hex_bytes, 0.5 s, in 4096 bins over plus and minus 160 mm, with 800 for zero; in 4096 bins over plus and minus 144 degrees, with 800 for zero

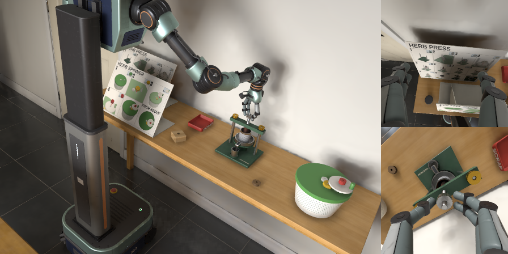R 382 861 1439, 0 100 0, -40 0 92, 33, tips 0 -26 145, 12 25 146, -12 25 146. L -270 700 1923, 28 87 41, 82 0 -57, 126, tips 0 75 145, 12 -74 147, -12 -74 147. Base. Camera 1862, 6 55 83, 100 -10 0

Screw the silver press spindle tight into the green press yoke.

7FC7F58018037FC4A7BB08007F4801800800800800800800800800800800800800000800800800800800800800800800800800800
